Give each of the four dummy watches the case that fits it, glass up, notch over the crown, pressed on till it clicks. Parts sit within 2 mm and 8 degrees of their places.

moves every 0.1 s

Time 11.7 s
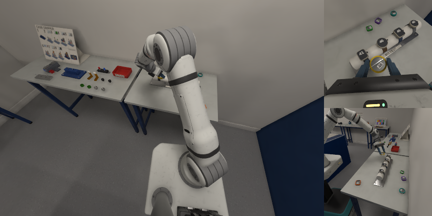C556 R502636416547579540570494429050e510539325

R508497505506518496500
R507498505506516497500
R507500505505513497500
R508503505504510498500
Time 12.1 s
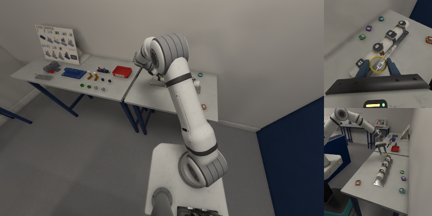C556 R505635418560573533550498414050e507545329

R508505504503506498500
R505503502502503499500
hold
hold
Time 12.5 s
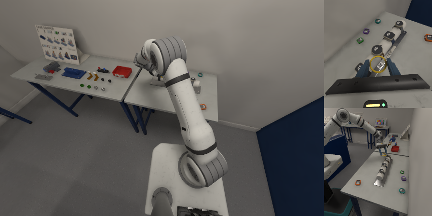C556 R507636420564571531543500410050e507547331

R500500500
R501500501
R506500503
R513500506
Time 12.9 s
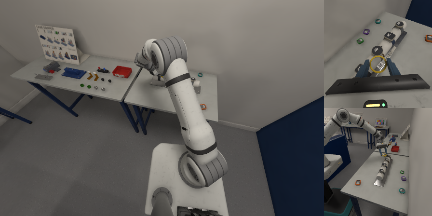C556 R509636420564571531543500410050e507547332

R520500510499499500500
R524501513
R522502512500499500500
R518504509
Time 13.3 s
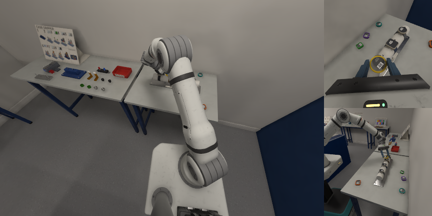C556 R518637425563571531544499410050e512548334

R512505505
R508506503
R504504501
R501502500
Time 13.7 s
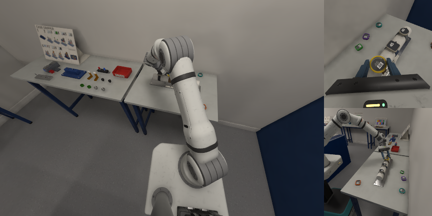C556 R521639427563571531544499410050e513549336

hold
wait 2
R500500500500498500500
R500501501500497500500
R500503501
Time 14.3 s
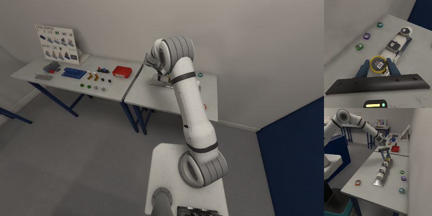C556 R521639427563571532546500411050e513548335

R500505500
R500506499
R500506499
R500507500
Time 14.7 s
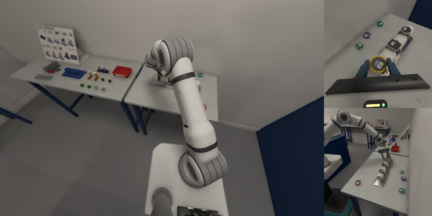C556 R521642427563571533547499412050e513549336

R500505500
R500505500
R500506500
R500507500
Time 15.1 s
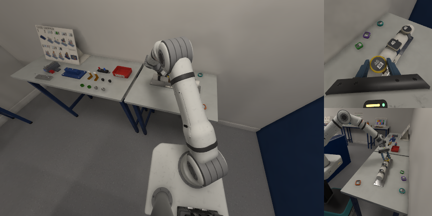C556 R521642427563570533547500412050e513550337

R500508500
R500509500
R500510500
R500511500
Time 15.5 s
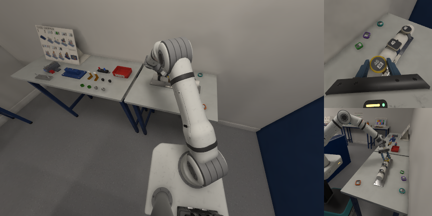C556 R521642427563570533547500412050e512550337

R500501501499500501500
hold
hold
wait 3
R500500500
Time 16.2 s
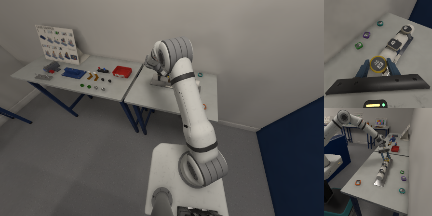C556 R521642427563570533547500412050e513550337

R500499500
hold
hold
R500499500499500501516
hold
